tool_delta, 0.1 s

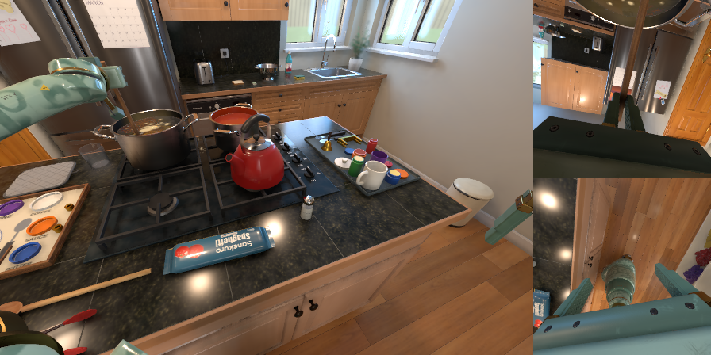R 403 265 144, 0 100 0, 76 0 -65, 110. L -455 130 625, -36 13 92, -93 -1 -37, 11. Base. Head 21 39. Camera 505, 0 63 78, 100 0 0

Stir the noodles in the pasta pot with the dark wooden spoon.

R501500500 L501458489500500500489 B500500500
